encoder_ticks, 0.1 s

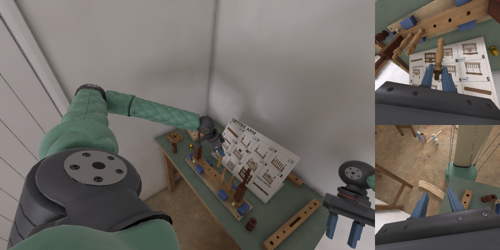R joints 87 34 -108 106 113 -100 47, 589 -131 249, -62 -26 -74, -39 92 0, 46. L joints 55 77 -78 124 68 -47 9, 633 364 209, 35 -34 -87, 65 76 -3, 20. Torso joints 822. Base. Camera 122 68 834, 53 59 -62, 74 -67 0
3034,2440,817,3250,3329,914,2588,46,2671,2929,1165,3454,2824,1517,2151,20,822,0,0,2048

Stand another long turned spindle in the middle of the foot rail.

3034,2440,817,3248,3329,913,2586,46,2643,2957,1156,3492,2802,1569,2104,0,822,0,0,2048
